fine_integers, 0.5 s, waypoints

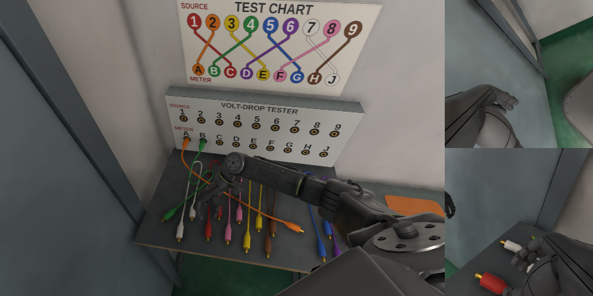R 424 -128 920, -42 20 -89, 42 91 0, 29, tips 12 18 104, 20 60 106, 5 60 105, -8 34 56, -18 33 50. L 124 222 793, -34 7 -94, -94 4 34, 81, tips 13 10 103, 18 -89 104, 3 -90 105, -11 -90 102, -24 -88 86. Base. Head -26 47. Camera 123 -35 1573, 61 -30 -73, -43 -90 0
42356,-12839,91997,-5764,-26033,-1407,2909,1190,1842,10401,2019,5981,10557,483,6040,10521,-819,3375,5552,-1793,3308,5022,12358,22234,79256,20011,-21064,-4223,8060,1277,1036,10331,1774,-8922,10419,340,-8964,10527,-1054,-9011,10210,-2370,-8800,8566,0,0,0,-4488,8200

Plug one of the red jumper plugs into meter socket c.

40186,-11797,87536,-6010,-26064,-1443,2926,1199,1843,10402,2021,5979,10559,479,6001,10449,-821,3374,5555,-1775,3317,5025,12353,22231,79256,20009,-21063,-4224,8060,1283,1036,10331,1776,-8922,10419,341,-8963,10528,-1056,-9013,10209,-2371,-8802,8565,-6,3,0,-4484,8196
